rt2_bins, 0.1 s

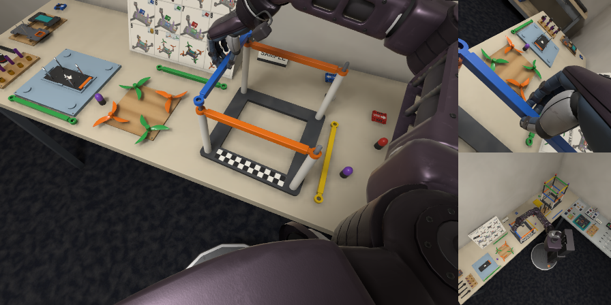R 509 -182 981, 0 0 -100, 68 73 0, 10, tips 13 27 104, 18 50 106, 4 49 105, -10 47 102, -22 46 91. Base. Head -23 60. Camera 112 -28 1324, 45 -19 -87, -39 -92 0

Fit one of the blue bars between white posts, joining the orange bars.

0 128 128 127 128 128 128 255 128 128 128 128 128 128 128 128 128 128 128 128 128 128 128 128 128 128 128 128
